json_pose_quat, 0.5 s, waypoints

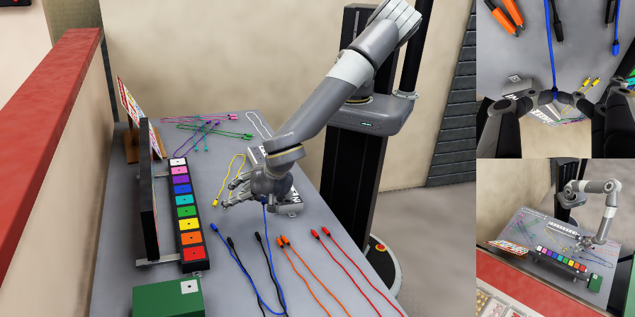R 534 -83 876, -34 -37 -86, 48 -86 18, 4, tips 0 -16 159, 30 106 172, 0 12 160, -30 96 176. Base. Camera 1370 366 1535, -74 -47 -48, -53 85 -1
{"arm": {"position": [0.534, -0.083, 0.876], "rotation": [0.147, 0.939, 0.222, -0.216], "gripper": 0.004, "thumb": [0.000, -0.016, 0.159], "index": [0.030, 0.106, 0.172], "middle": [0.000, 0.012, 0.160], "ring": [-0.030, 0.096, 0.176]}, "base": [0.000, 0.000, 0.000]}

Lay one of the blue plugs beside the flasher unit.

{"arm": {"position": [0.528, -0.084, 0.857], "rotation": [0.193, 0.914, 0.273, -0.233], "gripper": 0.000, "thumb": [0.000, 0.005, 0.144], "index": [0.030, 0.108, 0.170], "middle": [0.000, -0.018, 0.137], "ring": [-0.030, 0.095, 0.176]}}
